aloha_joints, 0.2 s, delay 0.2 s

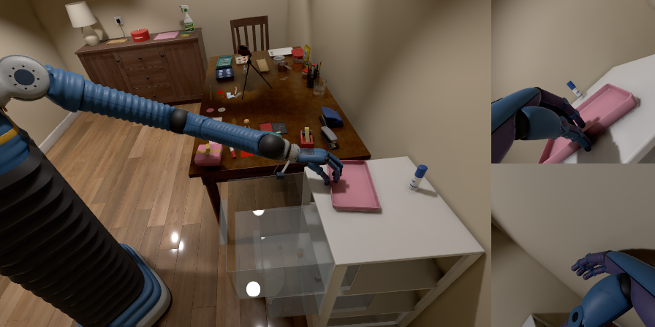R joints 50 31 -37 109 -141 48 -69, 812 -18 805, 28 95 -14, 94 -30 -15, 116, tips 15 -27 139, 23 111 142, 6 111 142, -11 111 137. L joints 18 49 -5 83 3 -41 54, 806 778 456, 49 24 -84, -67 -51 -54, 17, tips 15 -26 144, 23 -57 142, 6 -58 142, -10 -57 137. Torso joints 461. Camera 1048 180 1103, -55 50 -67, 73 67 -10
[0.306, 0.863, -0.096, 1.441, 0.059, -0.714, 0.948, 0.14, 0.015, -0.026, 0.144, 0.023, -0.057, 0.142, 0.006, -0.058, 0.142, -0.010, -0.057, 0.137, 0.875, 0.541, -0.651, 1.898, -2.454, 0.840, -1.207, 1.00, 0.015, -0.027, 0.139, 0.023, 0.111, 0.142, 0.006, 0.111, 0.142, -0.011, 0.111, 0.137, 0.461]

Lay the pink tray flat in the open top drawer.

[0.307, 0.858, -0.098, 1.430, 0.056, -0.709, 0.947, 0.01, 0.015, -0.034, 0.143, 0.023, -0.049, 0.142, 0.006, -0.050, 0.142, -0.010, -0.048, 0.138, 0.876, 0.539, -0.653, 1.895, -2.454, 0.840, -1.208, 1.00, 0.015, -0.027, 0.139, 0.023, 0.111, 0.142, 0.006, 0.111, 0.142, -0.011, 0.111, 0.137, 0.460]
